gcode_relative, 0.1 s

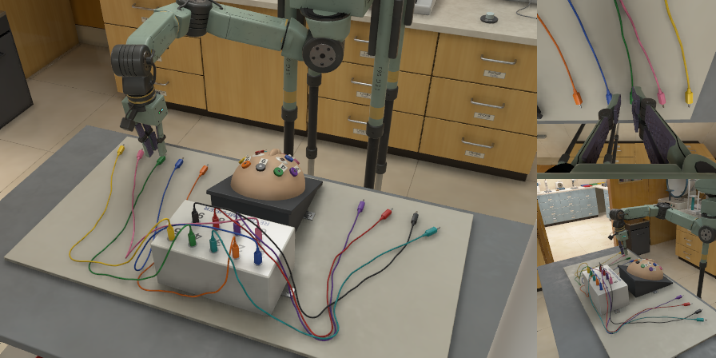R 666 -281 77, -12 3 -99, -4 -100 -2, 18. Base. Camera 1649 409 896, -73 -30 -62, -37 93 -2

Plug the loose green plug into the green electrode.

G91 G1 X-3.3 Y-2.7 Z-6.3
